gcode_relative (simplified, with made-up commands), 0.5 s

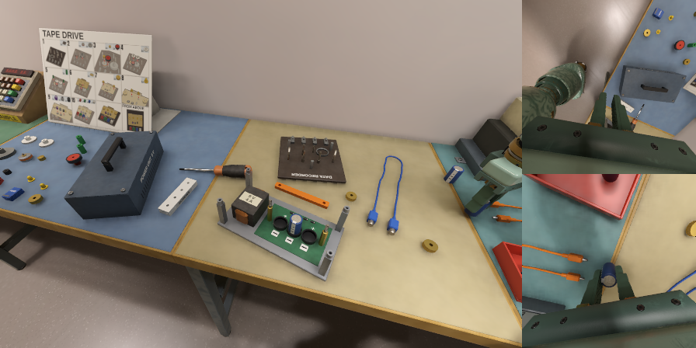R 512 -473 877, 0 1 -100, -30 95 1, 23. L 440 361 1124, 0 0 -100, 100 0 0, 12. Base. Head 0 43. Camera 204 0 1255, 73 0 -68, 0 -100 0

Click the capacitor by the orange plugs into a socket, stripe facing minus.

T1 G91 G1 X-2.7 Y22.4 Z86.2 A-0.1 B-0.2 C12.3 S0.4
